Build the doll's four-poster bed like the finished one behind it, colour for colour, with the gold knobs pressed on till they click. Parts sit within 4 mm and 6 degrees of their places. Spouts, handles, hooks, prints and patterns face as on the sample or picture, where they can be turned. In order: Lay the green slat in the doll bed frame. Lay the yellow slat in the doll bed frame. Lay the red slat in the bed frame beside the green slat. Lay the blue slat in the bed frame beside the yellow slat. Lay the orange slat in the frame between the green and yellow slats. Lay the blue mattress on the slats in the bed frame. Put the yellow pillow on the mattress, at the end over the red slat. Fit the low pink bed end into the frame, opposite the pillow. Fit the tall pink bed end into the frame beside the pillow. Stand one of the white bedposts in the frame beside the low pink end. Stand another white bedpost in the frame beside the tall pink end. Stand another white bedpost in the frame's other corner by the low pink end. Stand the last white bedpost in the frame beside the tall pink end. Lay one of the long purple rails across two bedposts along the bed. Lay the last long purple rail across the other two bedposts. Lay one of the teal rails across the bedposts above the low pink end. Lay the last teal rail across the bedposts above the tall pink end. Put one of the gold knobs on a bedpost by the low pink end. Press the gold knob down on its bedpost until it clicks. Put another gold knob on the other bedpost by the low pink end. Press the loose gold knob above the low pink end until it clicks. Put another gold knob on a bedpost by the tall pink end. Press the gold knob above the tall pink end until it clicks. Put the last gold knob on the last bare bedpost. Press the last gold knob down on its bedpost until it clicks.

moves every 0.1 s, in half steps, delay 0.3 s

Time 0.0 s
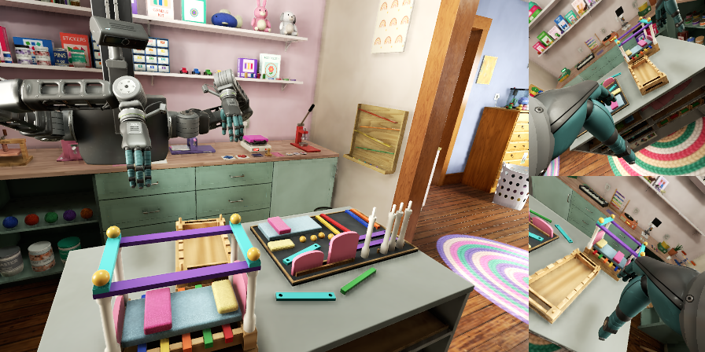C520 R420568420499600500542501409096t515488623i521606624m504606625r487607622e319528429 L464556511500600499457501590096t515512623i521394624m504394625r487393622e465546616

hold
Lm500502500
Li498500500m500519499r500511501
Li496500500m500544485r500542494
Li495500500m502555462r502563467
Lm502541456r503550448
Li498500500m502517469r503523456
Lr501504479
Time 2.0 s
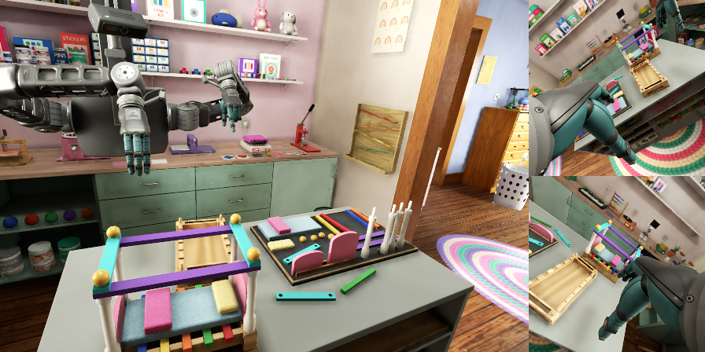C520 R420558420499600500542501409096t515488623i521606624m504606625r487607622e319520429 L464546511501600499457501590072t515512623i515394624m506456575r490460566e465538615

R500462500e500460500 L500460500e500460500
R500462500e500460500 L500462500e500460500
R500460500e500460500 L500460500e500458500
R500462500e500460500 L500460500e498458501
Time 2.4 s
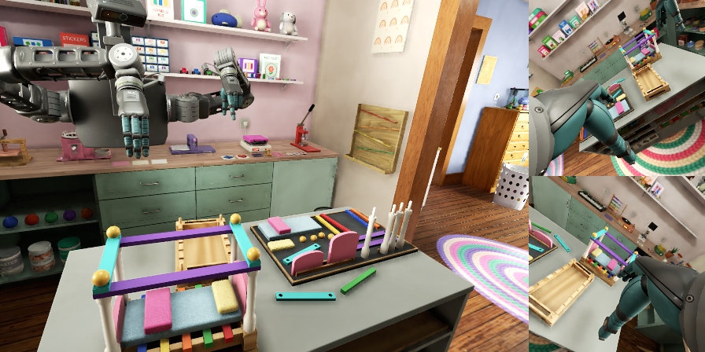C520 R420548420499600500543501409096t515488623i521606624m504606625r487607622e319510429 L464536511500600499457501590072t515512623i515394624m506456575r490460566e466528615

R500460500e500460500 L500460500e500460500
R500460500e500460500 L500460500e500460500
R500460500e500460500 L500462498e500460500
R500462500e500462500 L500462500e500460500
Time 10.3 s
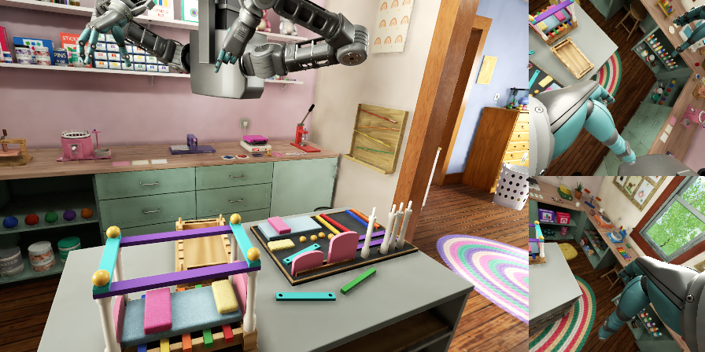C520 R382499463500600501445501417096t515488623i521606624m504606625r487607622e338459554 L460487492457538582525418551072t515512623i515394624m506456575r490460566e566474504

L477476493586482477500e484528465
L479476485588484474500e481532467
L481476475591488470500e482534471
L485480466596492469500
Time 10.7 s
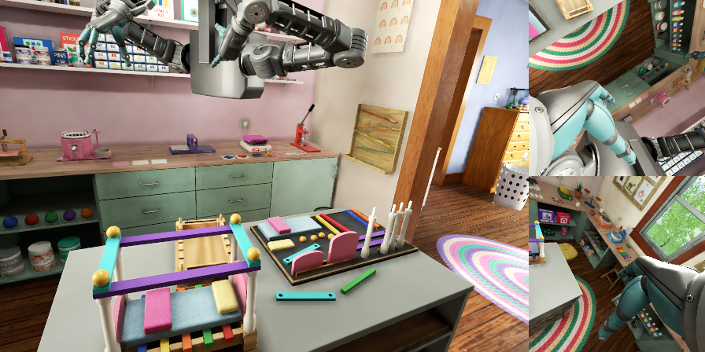C520 R382499463500600501445501417096t515488623i521606624m504606625r487607622e338459554 L453481494444493582510400498072t515512623i515394624m506456575r490460566e562478496

L490486455598498468500
L496490446598504468500
L503496437600510468500
L509506428601516470500e486558490
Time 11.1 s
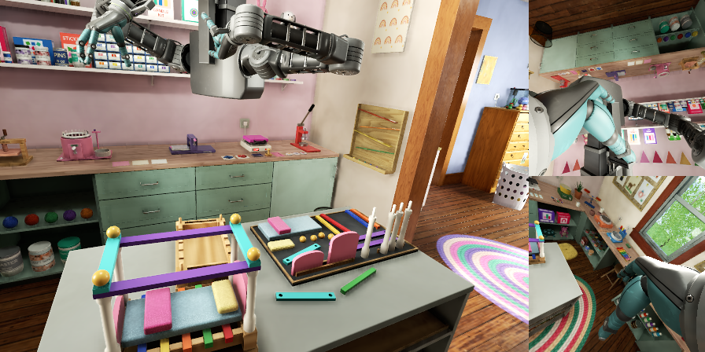C520 R382499463500600501445501417096t515488623i521606624m504606625r487607622e338459554 L449474488431456558493425435072t515512623i515394624m506456575r490460566e558485490

L515518419604522475500e490564498
L523528413605526482500e493562504
L532540407604530487500e493564511
L531556411596528496500e495578521
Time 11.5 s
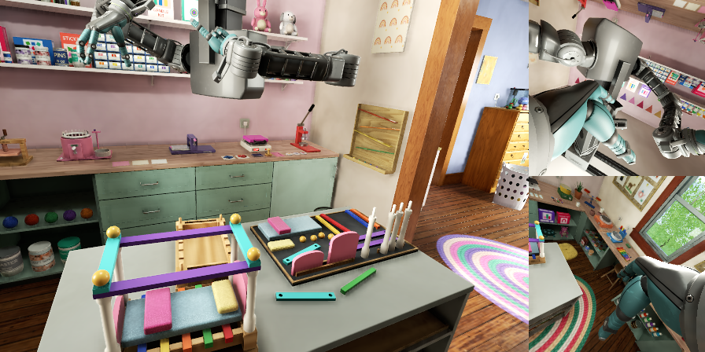C520 R383499463500600501445501417096t515488623i521606624m504606625r487607622e338459554 L449473473421443523476494403072t515512623i515394624m506456575r490460566e555496486

L511556437571510504500e491592531
L481538475530484505500e485600538
L460512503494458501500e479598544
L459496509476440498500e476592550
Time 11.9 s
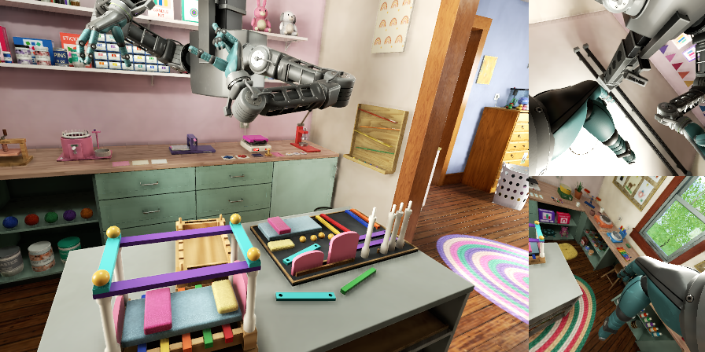C520 R382499463500600501445501417096t515488623i521606624m504606625r487607622e338459554 L455482452417444496460563434072t515512623i515394624m506456575r490460566e554511489

L471492501470430497500e475586556
L489492487470422495500e473582563
L508492473471414491500e471576571
L528496459474406488500e469568579
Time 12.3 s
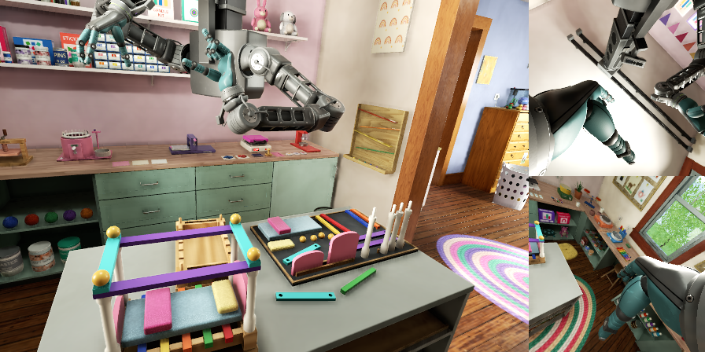C520 R382499463500600501445501417096t515488623i521606624m504606625r487607622e338459554 L449486448423442472476566429072t515512623i515394624m506456575r490460566e549532498

L551502448477402486500e468562583
L577508442481398483500e465556586
L602514442486394480500e462550592
L623522447489390475500e459540595
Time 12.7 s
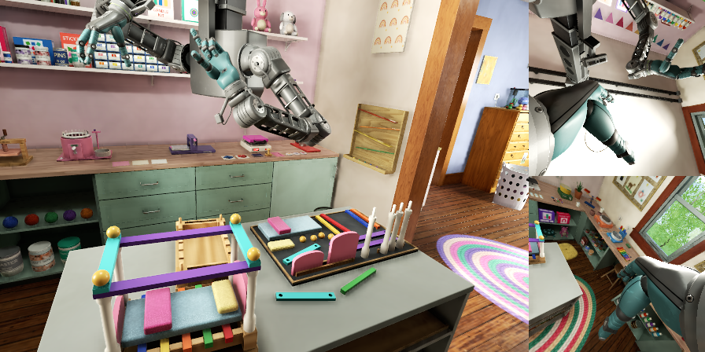C520 R382499463500600501445501417096t515488623i521606624m504606625r487607622e338459554 L451485441448437442531549419072t515512623i515394624m506456575r490460566e543549513

L646530456495388470500e457532597
L667538472502386466500e454526598
L684542494507386463500
L694544521512386460500
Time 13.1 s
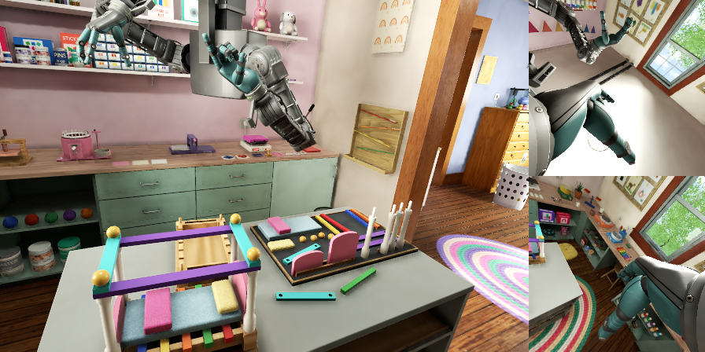C520 R382499463500600501445501417096t515488623i521606624m504606625r487607622e338459554 L475488428493434425588532464072t515512623i515394624m506456575r490460566e535559533

L707548547520386459500
L716556567531394474500
L711564572535414508500
L690578559528440546500
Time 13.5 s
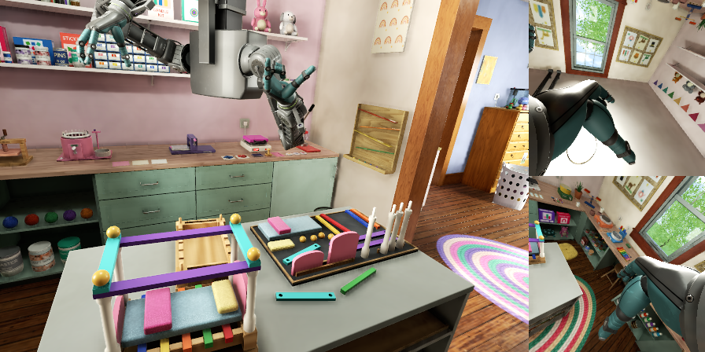C520 R382499463500600501445501417096t515488623i521606624m504606625r487607622e338459554 L516497427536432436588503547072t515512623i515394624m506456575r490460566e525563554

L661590540517462576500
L629596528508476590500
L600596521501480591500
L576592518499482584500e525492491
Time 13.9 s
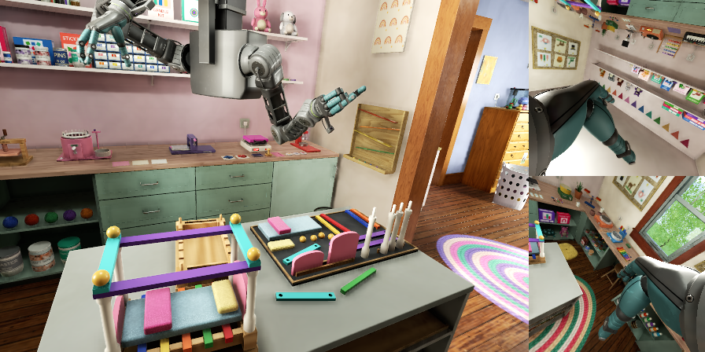C520 R382499463500600501445501417096t515488623i521606624m504606625r487607622e338459554 L563512443573448455544485589072t515512623i515394624m506456575r490460566e519561569

L559586518500482578500e529490492
L546580521501482574500e529490492
L534572520502482570500e527490492
L522564520503482564500e525490489
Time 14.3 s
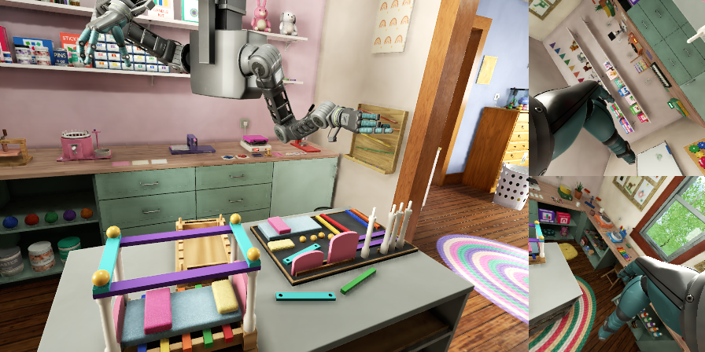C520 R382499463500600501445501417096t515488623i521606624m504606625r487607622e338459554 L587534450595505469531507595072t515512623i515394624m506456575r490460566e524559570

L512558517502484560500e525490491
L504550517503486556500e523492491
L498542518504486554500e521492491
L492534515505488550500e520490492
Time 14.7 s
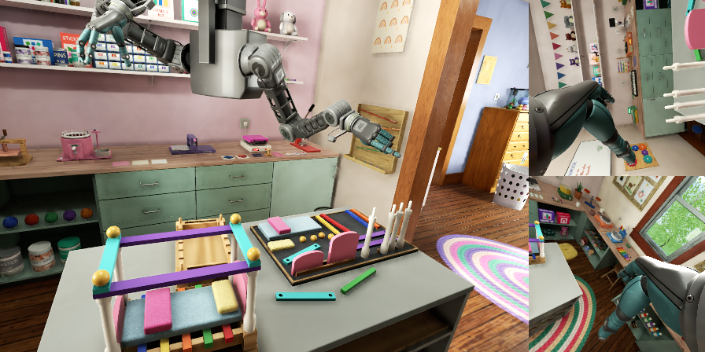C520 R382499463500600501445501417096t515488623i521606624m504606625r487607622e338459554 L595552455583553482510517598072t515512623i515394624m506456575r490460566e530556568

L490530514504488546500e518490492
L487524513504490542500e516492492
L483516510505492538500e516494492
L482512508504494536500e516494492
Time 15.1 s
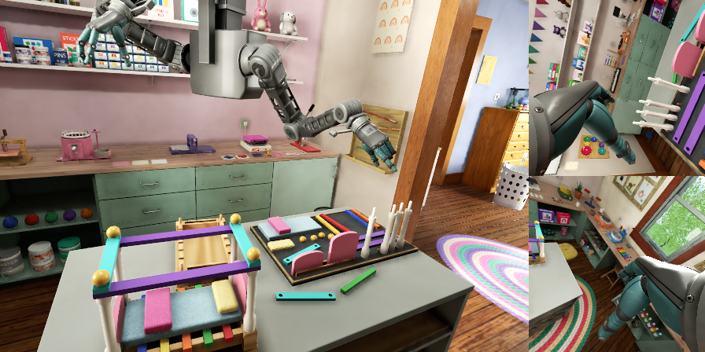C520 R382499463500600501445501417096t515488623i521606624m504606625r487607622e338459554 L594563459556583490493516598072t515512623i515394624m506456575r490460566e535554566

L482506506505498532500
L482504506504500526500
L483502502503500523500
L483500502503500521500
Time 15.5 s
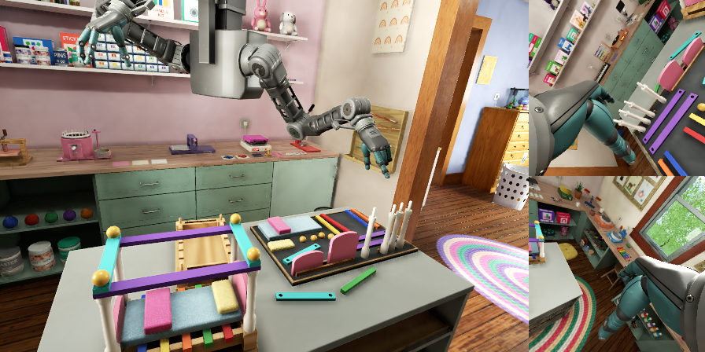C520 R382499463500600501445501417096t515488623i521606624m504606625r487607622e338459554 L589568461529596495483510598072t515512623i515394624m506456575r490460566e538553565

L485498501504500517500
L487498501503500515500e509492496
L489498502502502511500
L492498500502502509500
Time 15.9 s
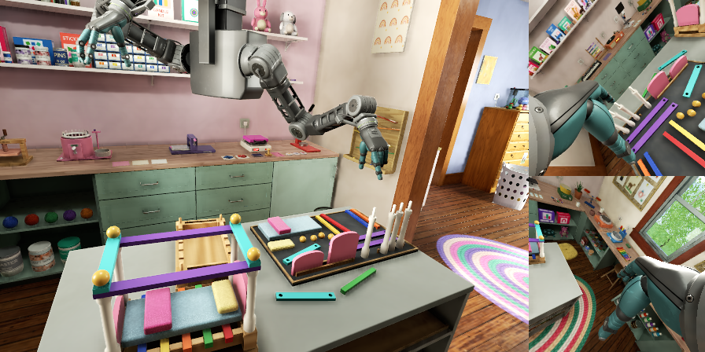C520 R382499463500600501445501417096t515488623i521606624m504606625r487607622e338459554 L585569462511599498482504598072t515512623i515394624m506456575r490460566e540552563

L494500501
L498500500501500504500
hold
hold
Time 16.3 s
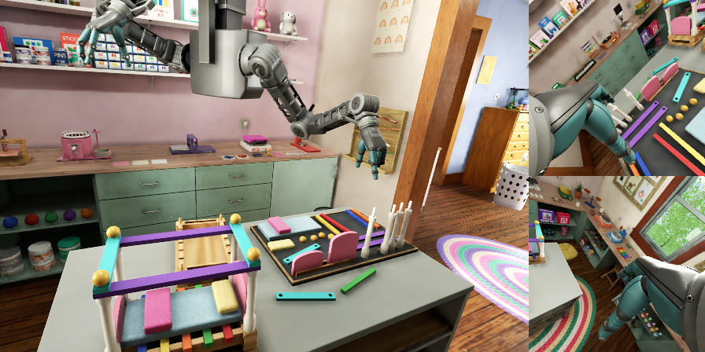C520 R382499463500600501445501417096t515488623i521606624m504606625r487607622e338459554 L582568463502600500482501598072t515512623i515394624m506456575r490460566e541551562

hold
L496506483500496500500t500496501i500504501
L490514463500492500500t500488501i500511501
L487520441500486500500t500488501i500513501
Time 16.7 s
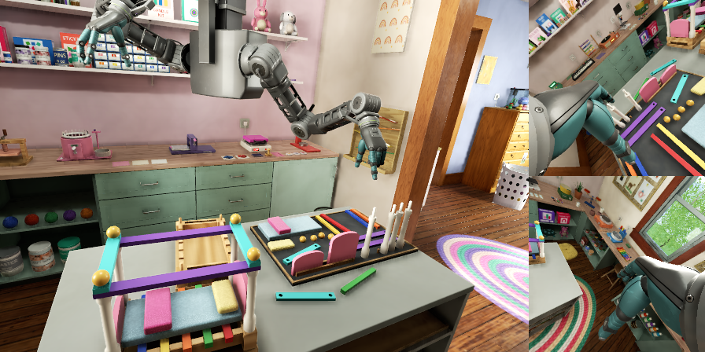C520 R382499463500600501445501417096t515488623i521606624m504606625r487607622e338459554 L581568463500600500482500598072t515512623i515394624m506456575r490460566e542551561

L486526429500482498500t500487500i500513500
L481534415498478500500t500488500i500513500
L479540407498476500500t500487500i500513500
L477544404500476500500t500487500i500513500
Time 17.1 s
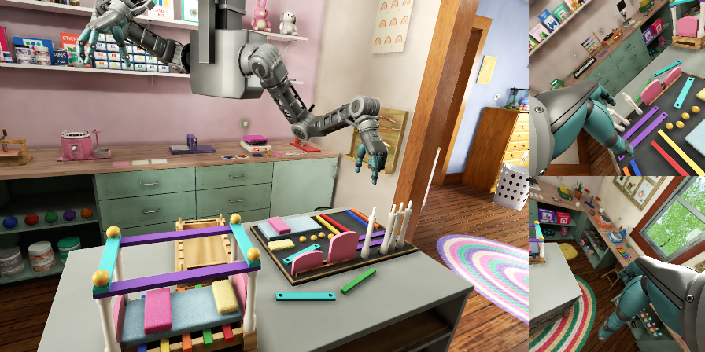C520 R382499463500600501445501417096t515488623i521606624m504606625r487607622e338459554 L580571455499600500476499597056t515502624i515405625m506456575r490460566e542552556

L480544403500478498500t500489500i500512500
L481548405499478498500t500490500i500512500
L480554409498478500500t500491500i500506500
L479560413498478500500t500492500i500504500
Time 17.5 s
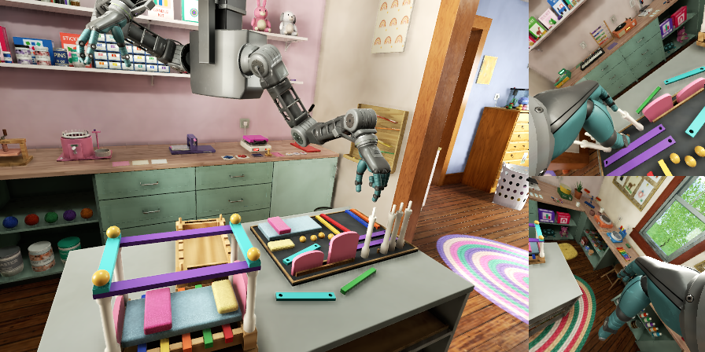C520 R382499463500600501445501417096t515488623i521606624m504606625r487607622e338459554 L576579436499600500460499592033t515487624i515422625m506456575r490460566e541556541

L482566418498478500500t500498499i500505499
L484574426500482500500t501485496i502519495m500500497r500500498
L488580440500486500500t500495499i500504499m500500499r500501500
L491578461498490500500t501483495i502513495m500500498r500500498
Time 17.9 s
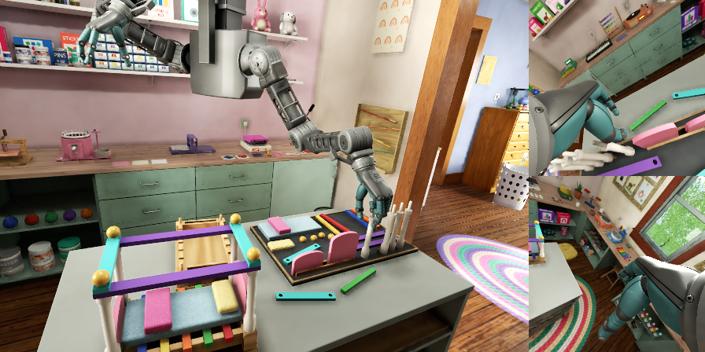C520 R382499463500600501445500417096t515488623i521606624m504606625r487607622e338459554 L571591415499600500446499584016t515475624i516431625m506456575r490460566e536557523

L494570480498494500500t500502501i499496502m500500501r500500501
L497554493t499507502i498491503m500500501
L500534498m500500502
L500516500
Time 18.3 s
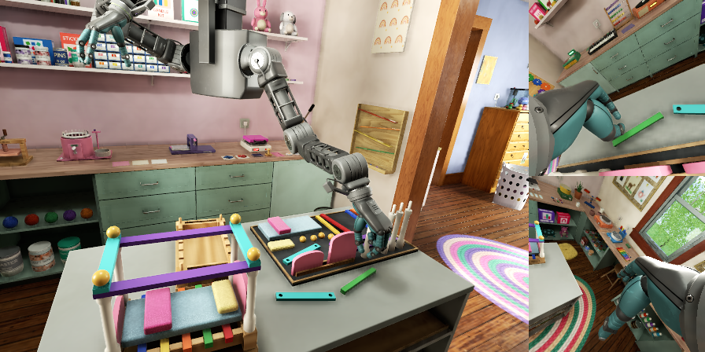C520 R382499463500600501445500417096t515488623i521606624m504606625r487607622e338459554 L569607402499600500437499577000t516465622i517443623m506456573r490460565e530556509

L500506502
hold
hold
hold
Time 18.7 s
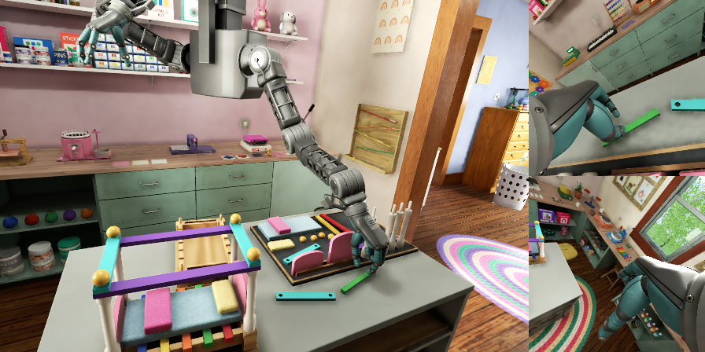C520 R382499463500600501445501417096t515488623i521606624m504606625r487607622e338459554 L568616401499600500436500577011t515471624i515435625m506456574r490460566e528555507

L498510501
L495518503
L495522503502500500500
L498522501
L500522500
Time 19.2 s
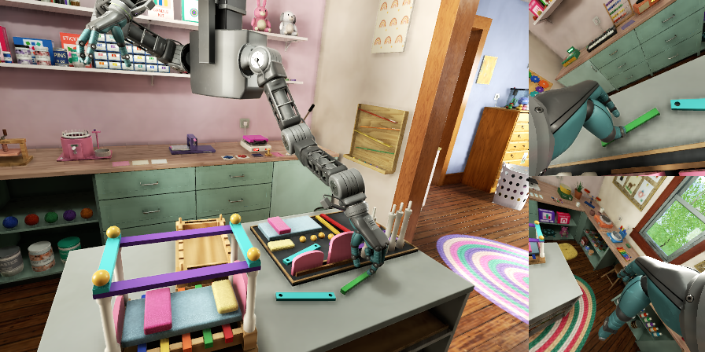C520 R382499463500600501445501417096t515488623i521606624m504606625r487607622e338459554 L568616401499600500436500577011t515472624i515435625m506456575r490460566e528556507

L500522500
L500520500
L500518498
L500512500
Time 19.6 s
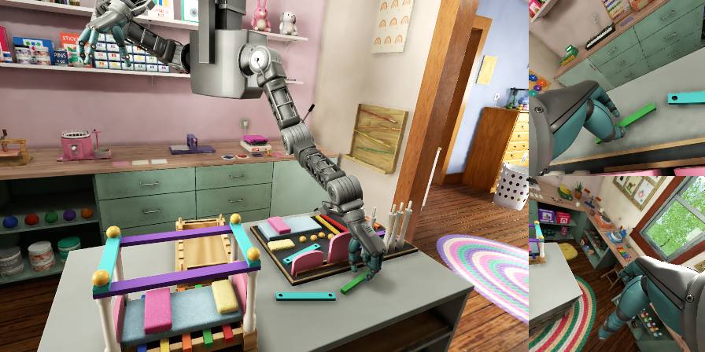C520 R382499463500600501445501417096t515488623i521606624m504606625r487607622e338459554 L567621402499600501436499577011t515472624i515435625m506456575r490460566e527556506

hold
hold
L500502502t500497500i500503499m500500499
Lt501494499i501506498m500500497r500500498
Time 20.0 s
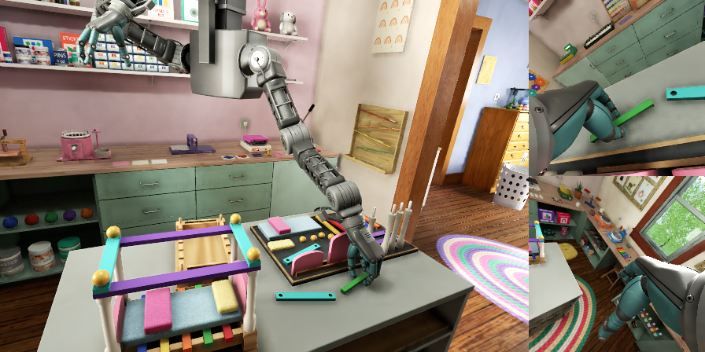C520 R382499463500600501445501417096t515488623i521606624m504606625r487607622e338459554 L567625402499600501436499577011t515472624i515435625m506456575r490460566e526555505

Lt501494499i501507499r500500497
Lt501495499i501505499m500500497r500500497
Lm500500497r500500497
Lt500496499i500503499m500500497r500500497
Lm500500497r500500497
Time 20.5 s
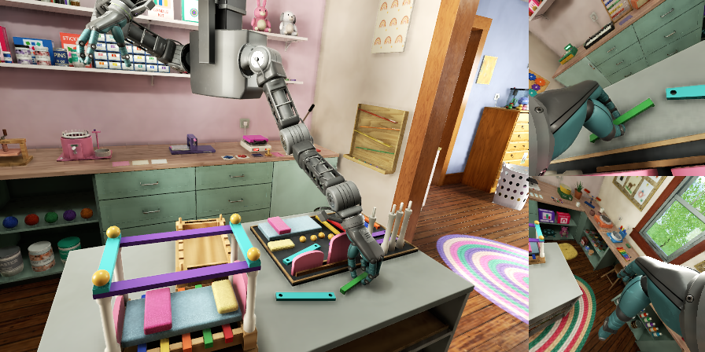C520 R382499463500600501445501417096t515488623i521606624m504606625r487607622e338459554 L567625402499600501436499577004t515467623i516440624m506456572r490460564e526556505

Lm500500497r500500497
Li500503499m500500497r500499498
Lm500500497
L500498500r500499499
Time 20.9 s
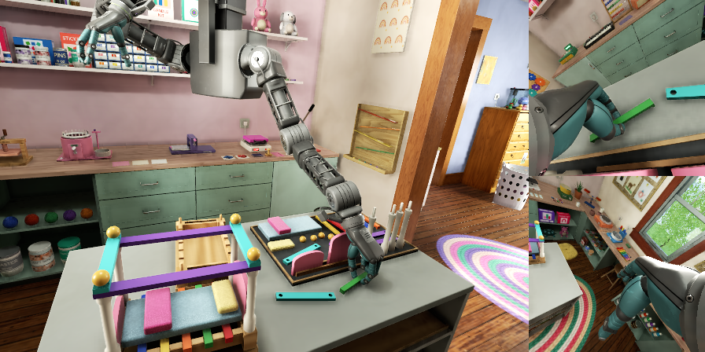C520 R382499463500600501445501417096t515488623i521606624m504606625r487607622e338459554 L567625402499600501436499577003t515467623i516441624m506456569r490460560e526556505

L500482500r500499499
L498464500
L488448499500502500500
L474438498
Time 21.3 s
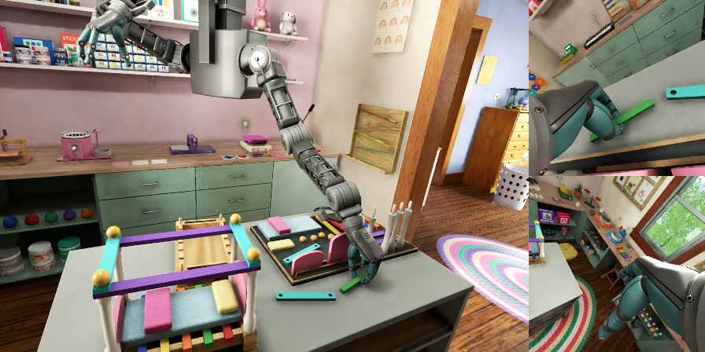C520 R382499463500600501445501417096t515488623i521606624m504606625r487607622e338459554 L567625402499600501436499577003t515467623i516441624m506456565r490459558e526556505

L449438496500504500500
L426444491500508500500
L410458491500510500500
L404468490500510500500
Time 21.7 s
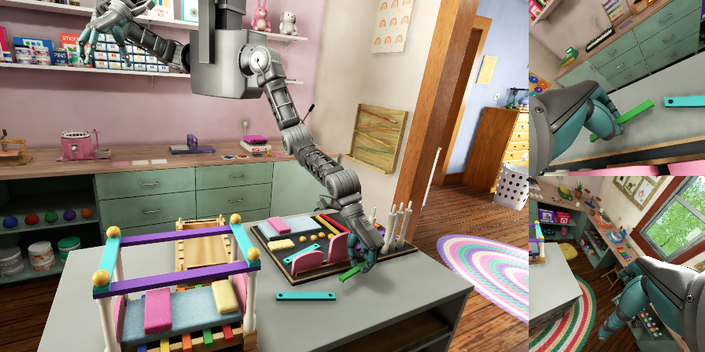C520 R382499463500600501445501417096t515488623i521606624m504606625r487607622e338459554 L565615402499600500436499577003t515467623i516441624m506456565r490458557e527557508

L399478491500510500500
L399480491500510500500e474510498
L400484495501510502500e476508498
L402484499501510502500
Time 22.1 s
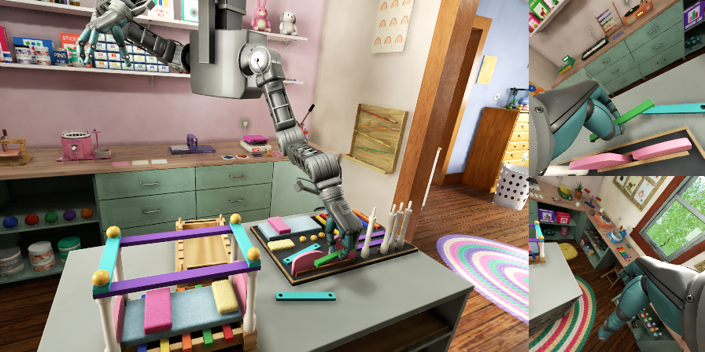C520 R382499463500600501445501417096t515488623i521606624m504606625r487607622e338459554 L546605400500600500442500581003t515467623i516441624m506456565r490458557e522560510

L398486505500510500500
L399488511500510500500
L399490519500510500500
L400492524500510500500
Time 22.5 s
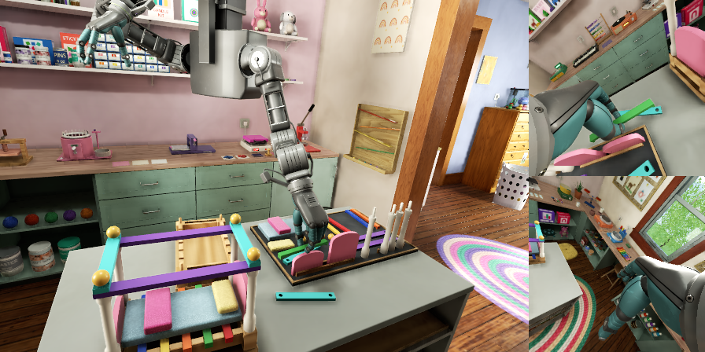C520 R383499463500600501445501417096t515488623i521606624m504606625r487607622e338459554 L525601398499600500448499585003t515467623i516441624m506456565r490458557e516562510

L402494530500512502500
L405496535500512502500
L408500542502510500500
L407502546502510500500e493508521
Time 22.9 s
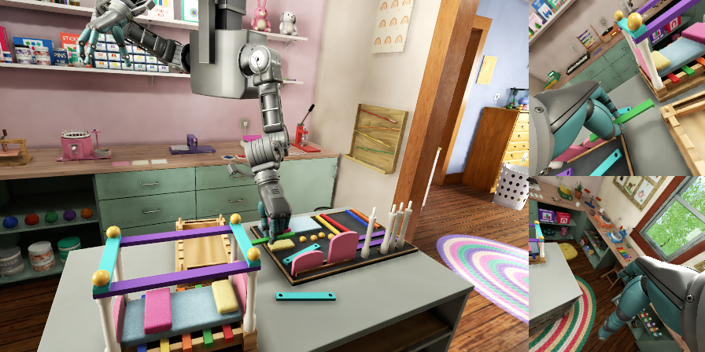C520 R382499463500600501445501417096t515488623i521606624m504606625r487607622e338459554 L502598402500600500454500589003t515467623i516441624m506456565r490458557e508565513

L408502548500510500500e508504518
L414504550500510500500e508504516
L415510548500510502500e506502510
L424516544502508500500e500502510
